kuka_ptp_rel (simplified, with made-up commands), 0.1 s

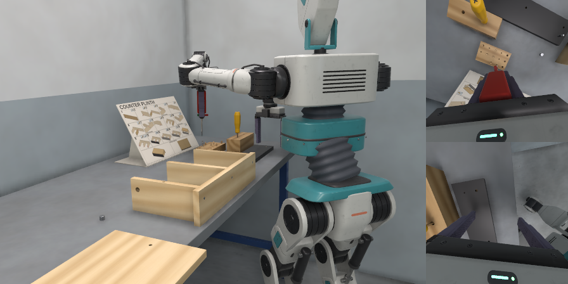R joints 88 11 -94 95 -92 86 -32, 406 15 63, 0 0 -100, -90 -44 0, 124. L joints 96 38 -82 66 -90 103 103, 573 292 195, 0 1 -100, -96 26 0, 42. Torso joints 313. Base. Camera -1011 774 420, 93 -31 -21, -33 -94 -3

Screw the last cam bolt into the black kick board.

R: PTP_REL {A1 0.00, A2 0.06, A3 0.01, A4 0.08, A5 -0.01, A6 -0.01, A7 0.02}
L: PTP_REL {A1 0.01, A2 0.03, A3 -0.01, A4 -0.10, A5 -0.04, A6 0.00, A7 -0.13}
L: GRIP(31.8)
SET_base({forward -0.1, left 0.0, turn_left -0.08})
